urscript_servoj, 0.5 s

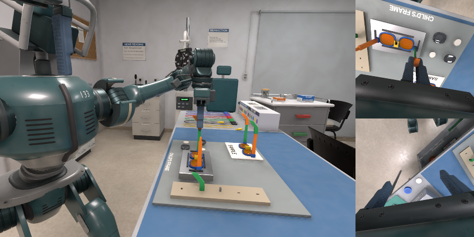R joints 156 32 -121 88 -38 103 -133, 377 -176 304, 0 0 -100, 0 100 0, 110. L joints 131 69 -107 115 -68 103 -104, 366 312 135, 1 0 -100, -49 87 0, 7. Torso joints 258. Base. Camera 662 -257 300, -55 81 -23, 82 57 3
servoj([2.7221, 0.5521, -2.1164, 1.5347, -0.6598, 1.7984, -2.3278]) # right
rq_move(0) # right
servoj([2.2912, 1.1978, -1.8677, 2.0037, -1.1854, 1.8007, -1.8171]) # left
rq_move(238) # left
set_torso([0.258])
set_base([0.000, 0.000, 0.0000])

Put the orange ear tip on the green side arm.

servoj([2.7227, 0.5512, -2.1158, 1.5317, -0.6590, 1.8011, -2.3287]) # right
servoj([2.2917, 1.1912, -1.8589, 1.9957, -1.1756, 1.8123, -1.8158]) # left
rq_move(255) # left
